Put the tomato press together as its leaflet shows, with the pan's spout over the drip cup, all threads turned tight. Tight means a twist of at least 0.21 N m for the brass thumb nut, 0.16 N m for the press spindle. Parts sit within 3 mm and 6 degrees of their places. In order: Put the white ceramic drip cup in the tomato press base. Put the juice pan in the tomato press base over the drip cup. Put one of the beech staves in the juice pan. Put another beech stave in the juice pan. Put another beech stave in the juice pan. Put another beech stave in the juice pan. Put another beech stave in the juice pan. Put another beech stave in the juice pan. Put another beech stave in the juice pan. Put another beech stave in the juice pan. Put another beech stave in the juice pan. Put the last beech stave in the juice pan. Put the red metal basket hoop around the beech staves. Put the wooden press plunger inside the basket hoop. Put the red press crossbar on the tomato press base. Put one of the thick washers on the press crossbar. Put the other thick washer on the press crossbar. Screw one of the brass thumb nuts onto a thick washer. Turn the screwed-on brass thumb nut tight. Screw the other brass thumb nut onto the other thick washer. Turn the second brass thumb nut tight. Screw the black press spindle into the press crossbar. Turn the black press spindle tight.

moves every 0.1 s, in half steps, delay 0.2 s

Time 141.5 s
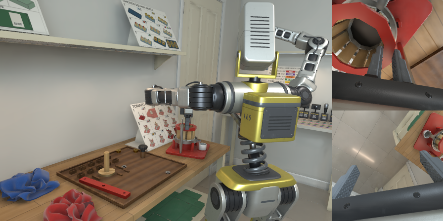C511 R623508585500600500404500474110e673479540 L531598587500600500501500400018e484544532

hold
hold
hold
L500500500500500500510
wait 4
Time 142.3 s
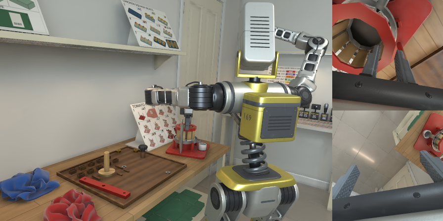C511 R623508585500600500403500474110e673479540 L531598587500600500501500400028e484544532

hold
L500496500
L500478500
L500456500500500500523
L500432500
L498414501
L496410498
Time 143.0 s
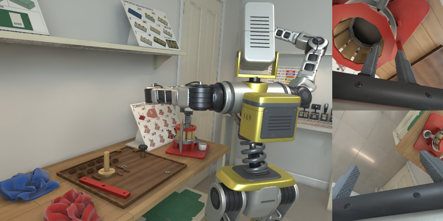C511 R623508585500600500403500474110e673479540 L531591587500600500501500400051e484540532

L488422488
L460450465498502501500
L433476442
L412500427500502500500
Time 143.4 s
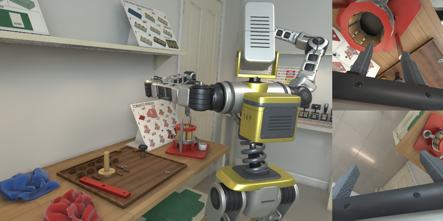C511 R623508585500600500403500474110e673479540 L529573585500600500501500400051e481532530

L404516418499502498500
L402526414499502498500
L402532414500504500500
L402532414
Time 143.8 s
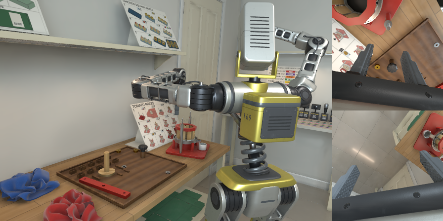C511 R623508585500600500404500474110e673479540 L506575567500600500499500400051e465535509

L403532416498502501500
L403532416497502499500
L403532416497504499500
L403532416
